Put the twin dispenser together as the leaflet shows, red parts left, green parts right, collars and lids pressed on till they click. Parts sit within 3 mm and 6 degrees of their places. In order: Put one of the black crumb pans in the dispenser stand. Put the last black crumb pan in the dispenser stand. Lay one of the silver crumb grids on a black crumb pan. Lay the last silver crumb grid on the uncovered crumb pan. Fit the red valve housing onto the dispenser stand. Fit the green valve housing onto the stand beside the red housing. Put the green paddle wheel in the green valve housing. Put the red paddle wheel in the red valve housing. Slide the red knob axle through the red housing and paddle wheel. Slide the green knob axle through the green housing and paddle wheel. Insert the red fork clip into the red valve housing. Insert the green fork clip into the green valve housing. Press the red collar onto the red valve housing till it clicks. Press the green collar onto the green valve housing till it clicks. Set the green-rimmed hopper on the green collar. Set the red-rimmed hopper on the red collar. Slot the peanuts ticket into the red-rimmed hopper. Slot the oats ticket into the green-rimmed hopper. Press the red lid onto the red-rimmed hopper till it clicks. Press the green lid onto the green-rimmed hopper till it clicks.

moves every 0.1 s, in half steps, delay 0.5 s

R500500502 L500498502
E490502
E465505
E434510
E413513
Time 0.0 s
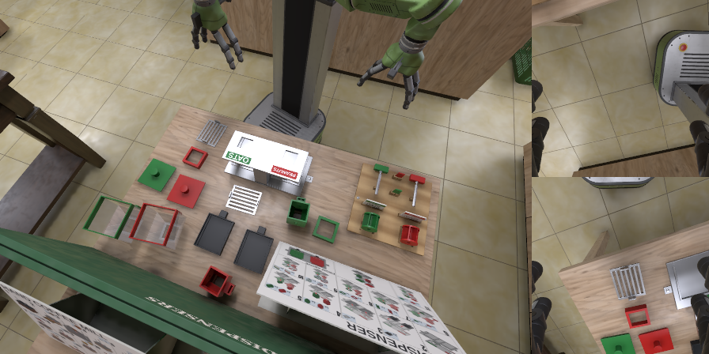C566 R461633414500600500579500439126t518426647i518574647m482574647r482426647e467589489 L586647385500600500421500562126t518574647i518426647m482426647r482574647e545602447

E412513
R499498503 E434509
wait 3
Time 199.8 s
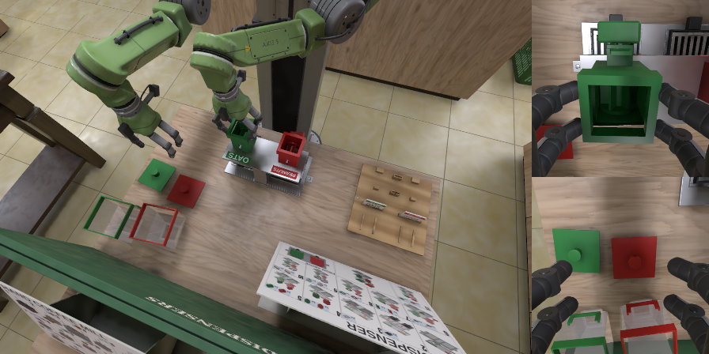C566 R424643340501600499593499464080t518452646i518548646m482548646r482452647e450593411 L479648354508600504593493464059t518536646i518461646m482461646r482536646e539593392

L502506501496500509500
L502508501494500510500
L502508501496500507500
L501506502
hold
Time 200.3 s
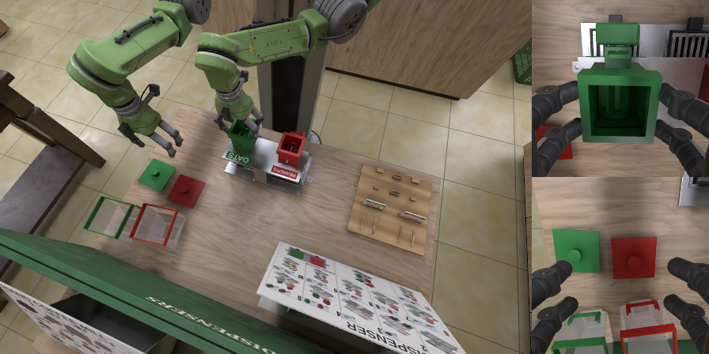C566 R424643340501600499593499464080t518452646i518548646m482548646r482452647e450593411 L479649355506600503593496464059t518536646i518461646m482461646r482536646e541594394

L501506502
hold
hold
L501510502m500550480r500451477
L501516502
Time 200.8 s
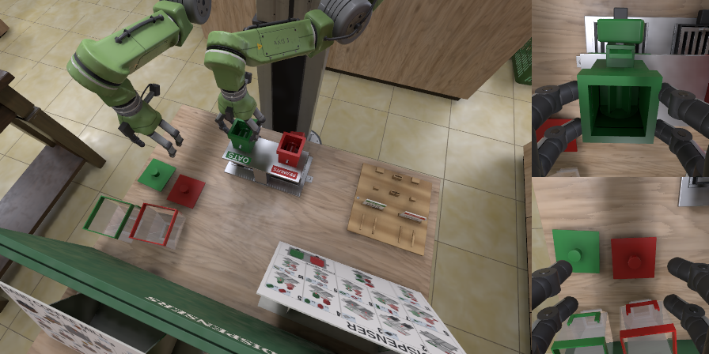C566 R424643340500600499593499464080t518452646i518548646m482548646r482452647e450593411 L479650355500600500593499464059t519536646i518461646m482461646r482536646e544596395

L501520502
L501524502i500550479r500451479
L501528502
L501530502
L501530502
hold
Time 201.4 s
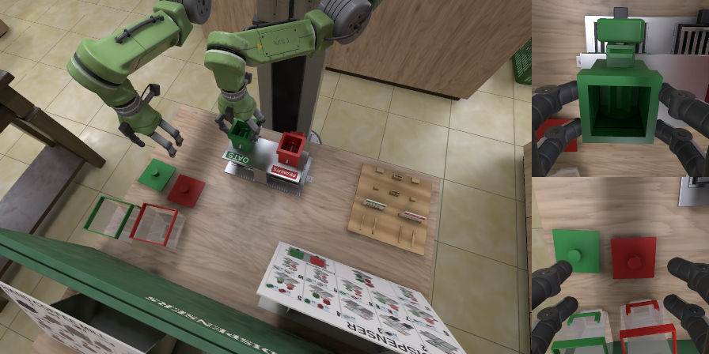C566 R424643340500600499593499464080t518452646i518548646m482548646r482452647e450593411 L479651355500600499593500464059t519536646i518461646m482461646r482536646e544596395

L501520502
L501512502
L501504502
L501498502
L501496502
L501494502
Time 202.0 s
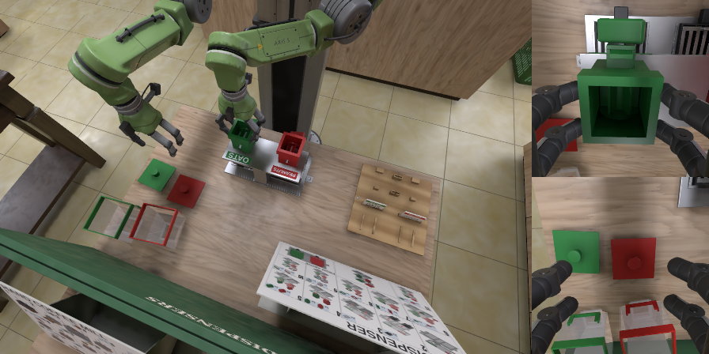C566 R424643340500600499593499464080t518452646i518548646m482548646r482452647e450593411 L479651355500600499593500464059t519537645i518462645m482462646r482537646e544597395

hold
hold
hold
hold
R485500483496498501500t500498500i500502500m500502500r500498500 L502502501t500473493i500539488m500539488r500461487
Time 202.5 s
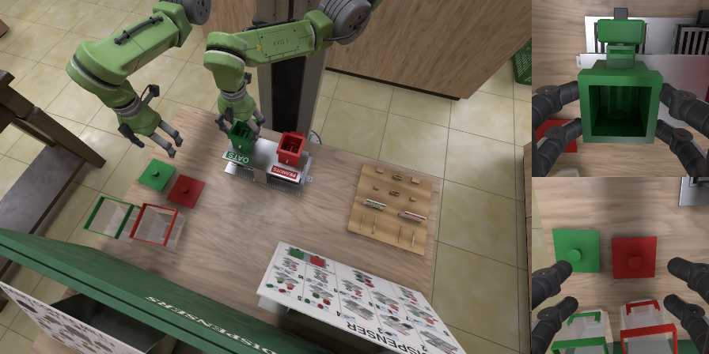C566 R424643339501600500593499464080t518452646i518548646m482548646r482452647e450593411 L479651354501600500593499464059t518537646i518462646m482462646r482537646e544596395

R467502463493498504500t500492500i500508500m500508500r500492500 L502504501t500491499i500514498m500514498r500486498
R450502445487496506500t500487500i500513500m500513500r500487500 Lt500501500i500500501m500500501r500500501
R439504434483496505500t500485501i500517500m500517500r500483500 Lt500501500i500499500m500499500r500501500
R435502428478494504500i500514500m500514500r500487500 Lt500501500i500499500m500499500r500501500
R435502427478494504500t500492500i500508500 L501502502t500501500i500498500m500498500r500501500
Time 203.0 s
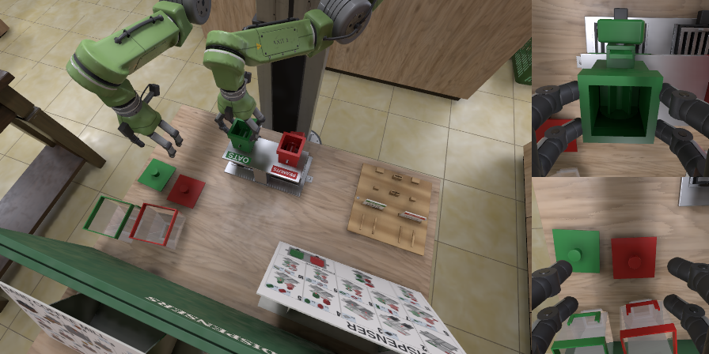C566 R424643340501600499593499464080t518452646i518548646m482548646r482452647e450593411 L479650355501600500593499464059t518537646i518462646m482462646r482537646e544596395

R436504426479494506500 Lt500505500i500495500m500495500r500505500
R435504427479494508500r500499500 L501496502t500510500i500491500m500491500r500510500
R435506427479496508500 L501472502t500508500i500494500m500494500r500509500
R435510427480498510500 L502448501r500505500
R439522427482498509500 L502438501t500500501r500501500
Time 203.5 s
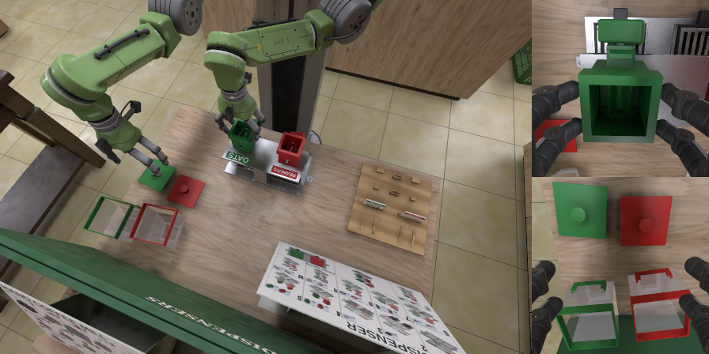C566 R411644325498599488595498468113t518436647i518565647m482565647r482435647e444594402 L479650355501600500593499464064t519539646i518459646m482459646r482539646e544596395

R445534436484498509500e481492476 L502442501e492480494
R462542459488500508500e485496483 L501464502e492492494
R480542479491500506500
R494526491 L502496501
hold
